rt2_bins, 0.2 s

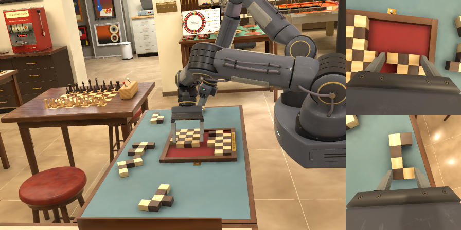R 466 -415 30, 38 -10 -92, -24 -97 0, 54. L 487 -29 35, 1 45 -89, 100 0 1, 89. Base. Camera 325 1136 550, 17 -93 -33, -99 -14 -10

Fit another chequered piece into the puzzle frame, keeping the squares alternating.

0 128 132 146 129 129 139 151 129 136 145 129 127 127 141 128 128 128
